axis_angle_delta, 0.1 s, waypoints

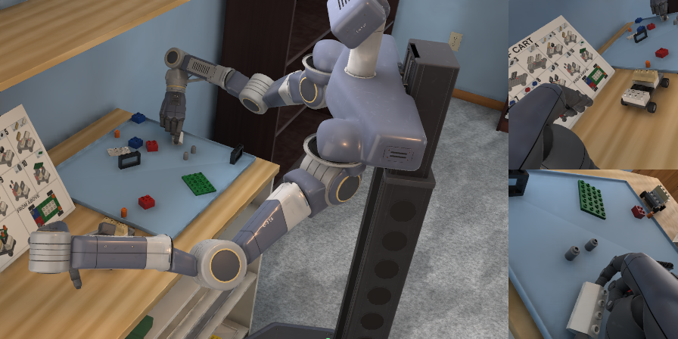R 476 -458 21, 0 2 -100, -8 100 2, 39, tips 15 9 117, 15 83 117, 7 43 66, -10 40 58, -21 40 53. L 583 336 170, -11 -33 -94, -50 83 -24, 96, tips 15 12 123, 21 -106 124, 4 -106 125, -13 -107 122, -28 -104 102. Base. Camera 258 1388 1098, -1 -85 -53, -99 -5 11

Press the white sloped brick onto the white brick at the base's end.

right position: 0.1 0.6 1.7; rotation: 0.04 -0.66 -0.75 0.2; gripper: 2.3; thumb: 0.1 1.8 -0.2; index: 0.1 -1.6 -0.3; middle: 0.0 0.1 -0.3; ring: 0.0 0.0 0.0; little: 0.0 0.1 -0.1
left position: 0.0 0.1 -0.1; rotation: 0.85 -0.05 0.52 0.5
base: 0.0 0.0 0.0
